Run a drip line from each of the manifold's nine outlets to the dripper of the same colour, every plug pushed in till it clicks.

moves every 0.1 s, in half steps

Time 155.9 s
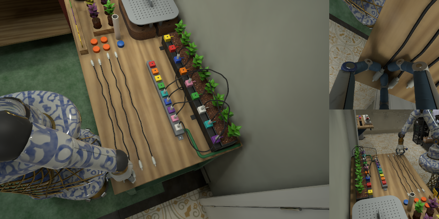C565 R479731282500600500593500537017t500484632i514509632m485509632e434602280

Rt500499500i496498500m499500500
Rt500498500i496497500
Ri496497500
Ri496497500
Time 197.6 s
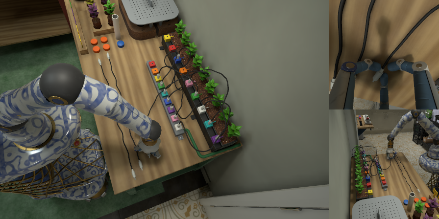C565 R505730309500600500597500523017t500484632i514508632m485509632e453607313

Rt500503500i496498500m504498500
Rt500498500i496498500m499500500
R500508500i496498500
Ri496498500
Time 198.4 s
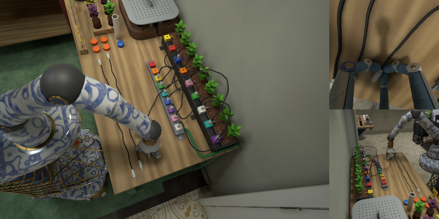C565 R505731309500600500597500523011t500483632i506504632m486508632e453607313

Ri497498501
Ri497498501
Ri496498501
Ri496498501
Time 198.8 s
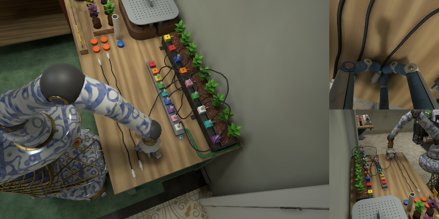C565 R505731309500600500597500523009t500483632i503502632m486508632e453607313

Rt500503499i496498497m504498498
Rt500512494i488492488m514492490
Rt500519488i480488477m522487481
Rt500520486i478486474m521488480
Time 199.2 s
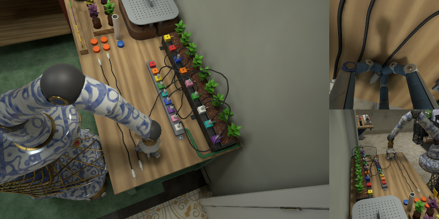C565 R505731309500600500597500523002t500487631i502502631m491505629e453608313

R500496500m520488481
R500484500t500518487
R500466500t500517488i478486477m519489482
R498448499500502500500t500514491i481488482m515491486
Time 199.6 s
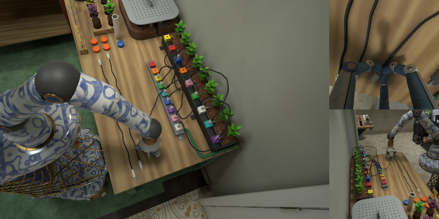C565 R505725309500600500597500523001t500487631i502502631m492505630e451605314

R498426499505506496500t500511494i485490488m511493491
R498410499513508490500t500509495i487492490m509494493
R501394498517512487500t500511494i486491488m511493492
R502384501520514487500t500513491i483489484m514492488
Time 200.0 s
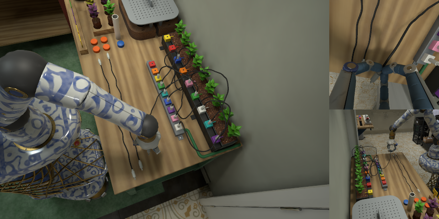C565 R505704309508599509598490515002t500487632i501502632m491505631e438595311

R512382511521514485500t500515489i481487480m516490485
R525386523521514488500t500517487i479486477m518489482
R546398539522514491500t500519486i477485474m520488480
R561412555522514491500t500520484i475484471m522487477
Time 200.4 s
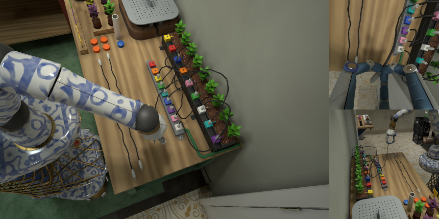C565 R512679316519596523598480503000t500488632i501502632m491505631e427588310

R570424567522514491500
R575432570522514491500t500520484
R578436573520514493500
R577436574520512493500m522487476
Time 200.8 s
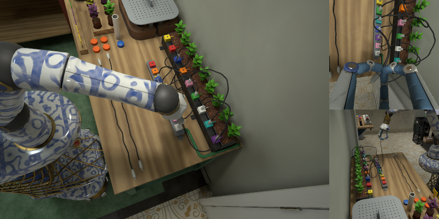C565 R526665330525591533597476491000t500488632i502502632m492505631e432591312

R576438576520512493500
R571442580519514494500
R557452594519514494500
R539466609519512494500
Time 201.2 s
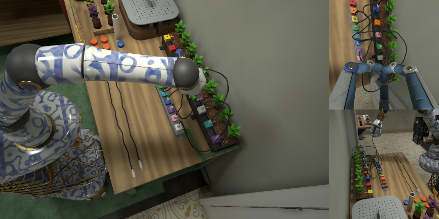C565 R542651352533584544594475477000t500488632i502502632m492505631e440596316

R515486618519512494500
R498500623518512496500
R484508625518512496500
R480514625516512495500
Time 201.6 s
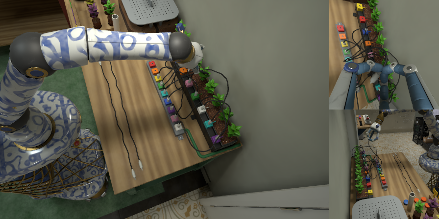C565 R541650379539577551591477465000t500488632i502502632m492505631e440596324

R478514623515512496500
R478514623517512497500
R478516623517512497500
R477514622515512496500
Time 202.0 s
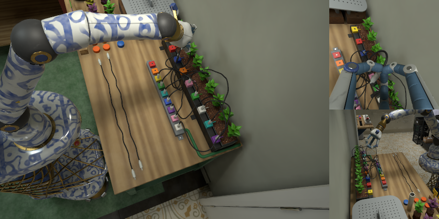C565 R537653406545570556587481455000t500488632i502502632m492505631e437596333

R477516625515512496500
R477514625515510496500
R478514623515510496500
R478516623515512496500
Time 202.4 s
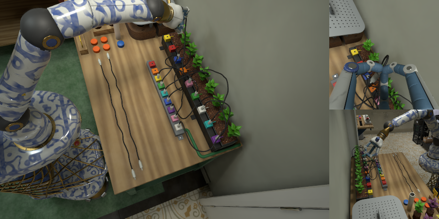C565 R533655430550564559583484447000t500488632i502502632m492505631e436600347

R480524622515512496500
R480536617516510495500
R487564598516510495500
R494594572515512494500
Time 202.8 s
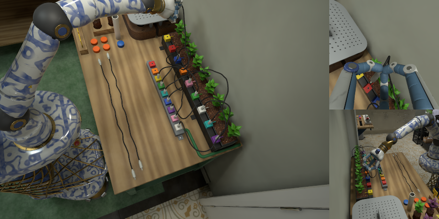C565 R528665456557555561577490438000t500488632i502502632m492505631e435610363

R499616542516512492500
R503624517516510492500
R504608501516510492500
R503584500518510493500
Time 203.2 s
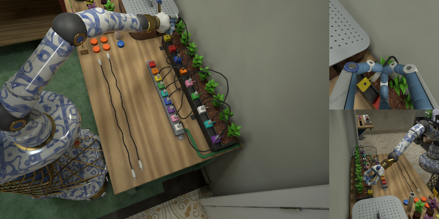C565 R529688461565544562571493430000t500488632i502502632m492505631e441621368

R500556500515508494500t500517487i478486476m519489481e523532502
R502538501512506494500t500514490i481488482m515491486
R500520500t500510494i486490488m510494491
hold
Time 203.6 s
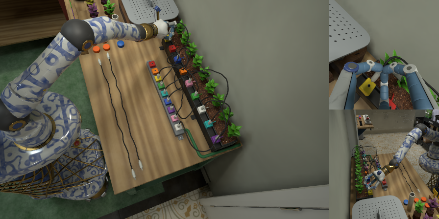C565 R529695461568538562568496427001t500488633i501502633m492505632e445627368

hold
Ri486490487
R500502500
R498504499
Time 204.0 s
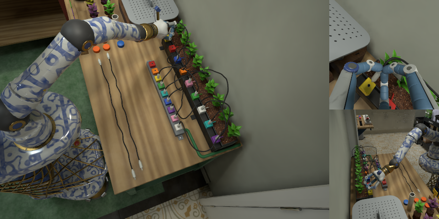C565 R529695461568538562568496427001t500488633i501503633m491506632e445627368

R495506496
R494508495
R492506494502500501500
R494508495
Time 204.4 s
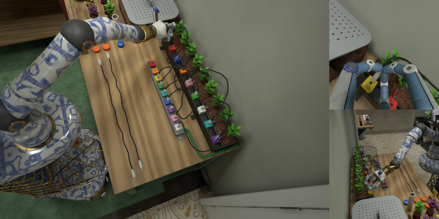C565 R528696460568538563568497427001t500488633i501503633m491506632e445626368

R497510498
R500512500
R500512500
R498508496
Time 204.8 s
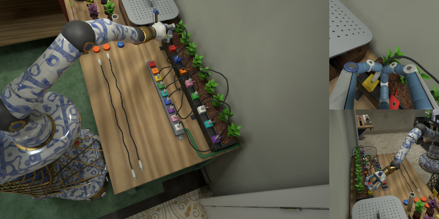C565 R528698460568538563568497427001t500488633i501503633m491506632e446627368

R495504494
R492504491t500512491i485489485m512492489
R490504490t500514490i482488482m515491486
R490506490t500516488i480487479m517490484
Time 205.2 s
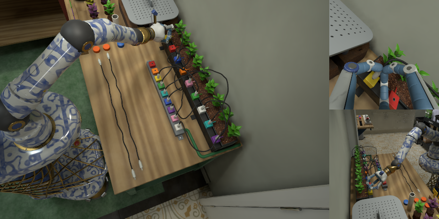C565 R526698458568537563568497427001t500488633i501503633m491505632e446626367

R489508492t500518487i478485476m519489481
R492506494t500519485i476484473m521487478
R495504496t500521483i475483469m523486475
Rt500519484i476484472m522487477
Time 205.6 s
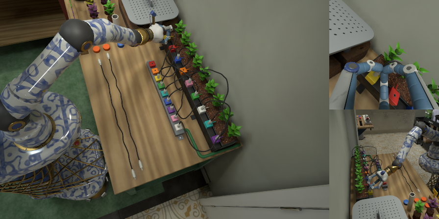C565 R525698457568537563568497427000t500488633i502502633m492505632e446624366

Rt500520484i476484471
Rt500519485i476485473m521488478
Rt500519484i476484472m522487477
R500508500t500520484i475484471m522487476
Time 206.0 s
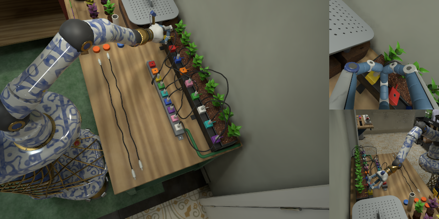C565 R525698457568537563568497427000t500488633i501502633m492505632e446624366

R500514500t500520483i475484470m523487475
R500520500t500519485i476485473m521488478
R500524500t500516487i479486477m518489482
R500526500t500514490i481488482m516491486
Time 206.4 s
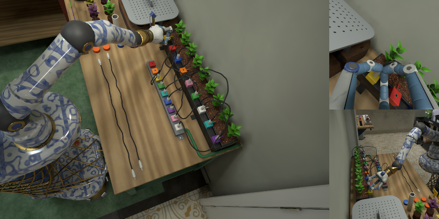C565 R525700457569537563568497427000t500488633i502503633m492505632e446626366

R498526499t500513491i483489484m514492488
R498530499i483488483m514491487
Rt500514490i482488482m515491486
R498524499m516490485
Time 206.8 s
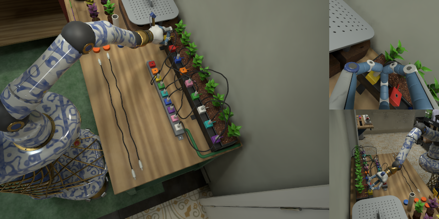C565 R525700457569536563568497427001t500488633i501503633m492505632e447626366

R498514499t500515489i481487481
R498508499i480487480m517490484
R498508499t500516488i480486479m517490483
R498508499i479486478m518489482
Rt500517487i479486477
Ri478486476m519489480
R500508500t500516487i480487478m518489482
R501506498t500508492i491493488m510494490
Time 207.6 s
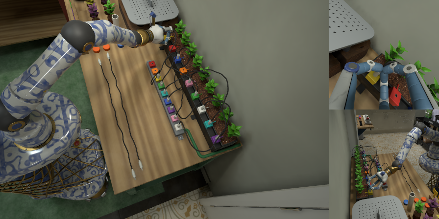C565 R525700457568537563568497427000t500488633i501503633m492505632e446626366

R501504498t500497498i508503497m497502498
R498500496t500491500i516508499m491506500
R492492491t500491501i519508501m491505502
R485480486t500493501i517508502m493504502
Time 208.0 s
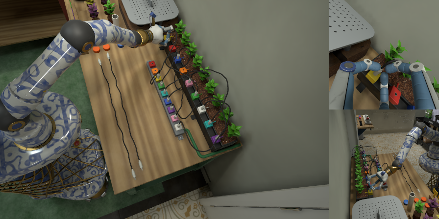C565 R524700456568538563569497427013t500483632i509507630m487508631e446624365

R474474478t500498500
R462468467i502501501
R453466460502506501500i498499500
R443470460507520508500i497498500
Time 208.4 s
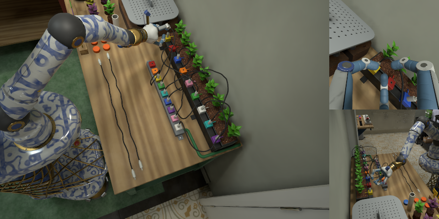C565 R516692449569537562567498426028t500479633i521512633m482510633e441614361

R436476462513534512500
R432484467520546517500
R429494472527552520500
R423504476529550521500
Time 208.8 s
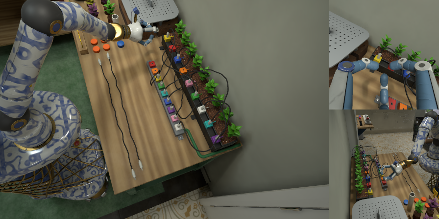C565 R502688441581539545542517411026t500479633i519511632m482510633e429605363

R424510478531546523500
R423518483532544524500
R422522487533542527500
R424522489533540529500
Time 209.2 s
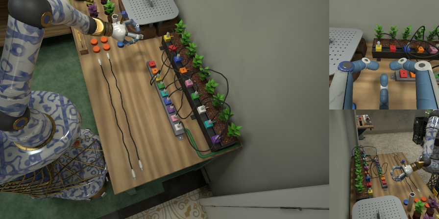C565 R486691437585545528507544410026t500479633i519511632m482510633e422603365

R424520489532538534500
R424520489529536539500
R425522487525536543500
R427524488523536547500
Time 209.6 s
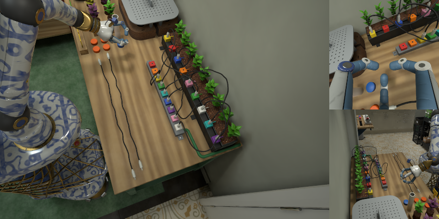C565 R469695433576563518470559425026t500479633i519511632m482510633e419601363

R428528489519536551500
R436536490513536557500
R444546491509536562500
R455560494506534566500
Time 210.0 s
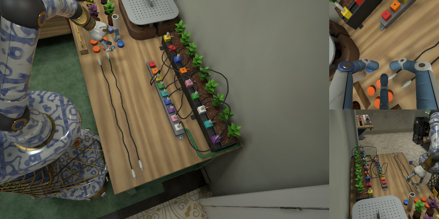C565 R455703430549587509430545444026t500479633i519511632m482510633e423600360

R468568496501532566500
R483572500498528560500
R492568501498522550500
R499552502498514536500
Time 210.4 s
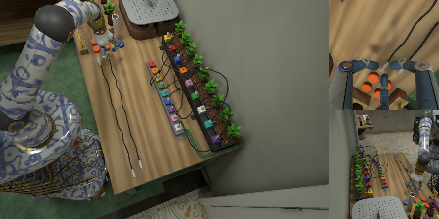C565 R449716429514599502410513459026t500479633i519511632m482510633e438611361

R502534501499508522500
R500518500
R500508500500502503500
R500502500499500502500
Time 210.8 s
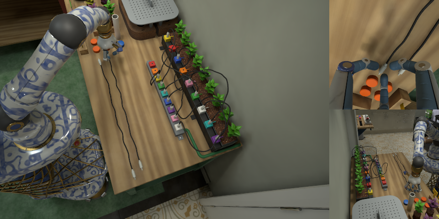C565 R449722430500600500407500464026t500479633i519511632m482510633e443616361

hold
hold
R488518499500502500500
R480534497500504500500
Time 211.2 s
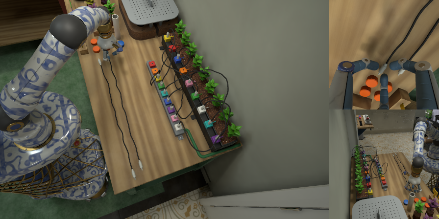C565 R448722430500600500407500464026t500479633i519511632m482510633e443617362

R484536498501504498500
R491532498
R495526496
R498520499
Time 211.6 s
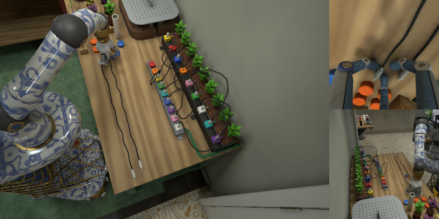C565 R445730429500600500406500466026t500479633i519511632m482510633e443619364

R500512500
hold
Rm499500501
hold
Rt500502501i498499501m501499501
Rt500504501i496498501m503498501
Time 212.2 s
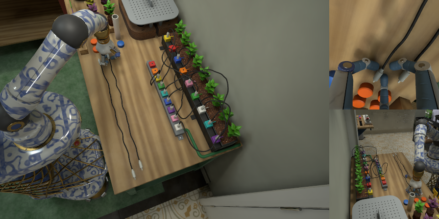C565 R445730429500600500406501466024t500480632i518510632m483510632e443619365

hold
Rt500504500i496498500m504498500
Rt500504500i496498500m504497500
Ri496498500
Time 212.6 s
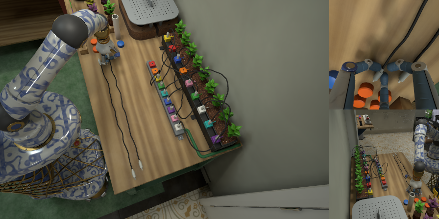C565 R445730429500600500406501466015t500485632i513508632m487508632e443619365

R501506498t500498500i496498500m499500500
Ri496498500
Ri496498500
Ri496498501
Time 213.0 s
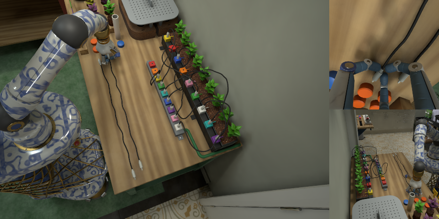C565 R445731429500600500406500466013t500483632i508505632m486508632e443619364

Ri497498501
Ri497498501
Ri497498501
Ri496498501
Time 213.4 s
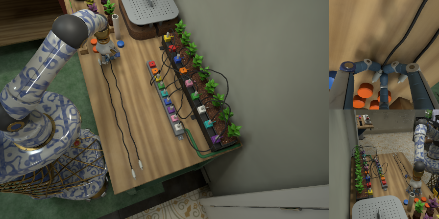C565 R445731429500600500406500466010t500483632i505503632m486508632e443619364

Ri496498501
Ri496497501
Rt500504499i496497497m504498498
Rt500512493i487492487m514492490
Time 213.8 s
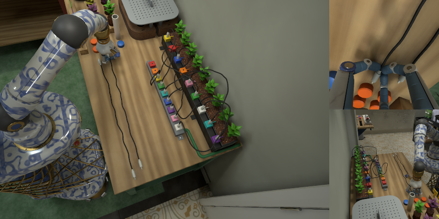C565 R445731429500600500406500466006t500484632i501501632m487507631e443619364

Rt500519487i480488476m522487480
Rt500520486i478486473m522487480
hold
R500494500t500516490i481488480m517490485
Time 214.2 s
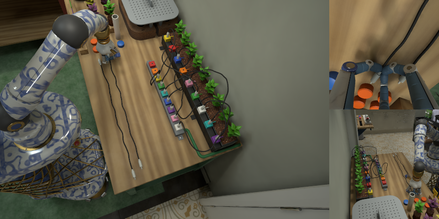C565 R445731429500600500406500466001t500486631i501502631m491505630e443620365

R500484500
R500466500t500514491i482489483m515491487
R500448500500498500500
R500430500505490494500
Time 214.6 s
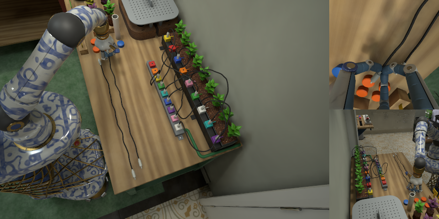C565 R445721429501600501406501465001t500486632i501502632m491506631e442616362

R500418500508480486500
R502416497509472477500t500515490
R510418493509466472500
R528426486505466469500
